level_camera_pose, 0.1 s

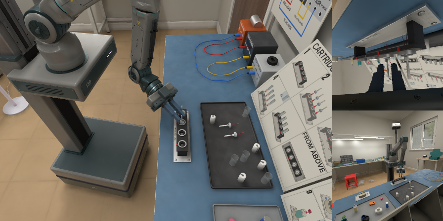R 26 578 470, 65 40 -65, 71 -1 70, 13. Base. Camera 652, -3 76 65, 100 4 0
R507645367565540435571499570013 B500500500

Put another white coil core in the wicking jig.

R506645367565540435571499570013
